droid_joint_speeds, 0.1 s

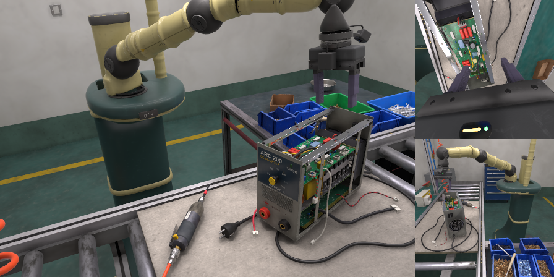R joints -31 62 24 31 -26 83 -64, 626 407 390, 14 1 -99, 94 31 14, 70. Torso joints 780. Camera 1178 -114 670, -84 30 -46, 37 93 -6

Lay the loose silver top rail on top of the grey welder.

done
